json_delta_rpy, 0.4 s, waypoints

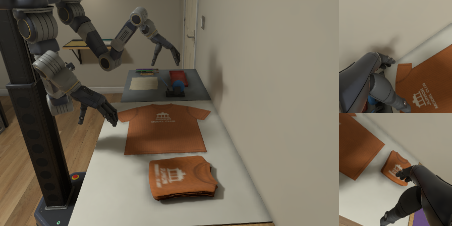R 281 -388 235, 0 0 -100, 100 0 0, 96, tips 15 -12 123, 21 106 124, 4 106 125, -13 107 122, -28 104 102. L 542 -16 325, 0 0 -100, -100 0 0, 96, tips 15 12 123, 21 -106 124, 4 -106 125, -13 -107 122, -28 -104 102. Base. Camera 472 -1145 661, 7 88 -47, 100 -8 0

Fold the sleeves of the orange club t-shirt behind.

{"right": {"position": {"x": -0.3, "y": 1.2, "z": 0.4}, "rotation": {"roll": -0.1, "pitch": 0.0, "yaw": 0.0}}, "left": {"position": {"x": -0.2, "y": 1.3, "z": 0.2}, "rotation": {"roll": -0.1, "pitch": 0.0, "yaw": 0.0}}, "base": {"forward": 21.3, "left": -62.0, "turn_left": -0.6}}
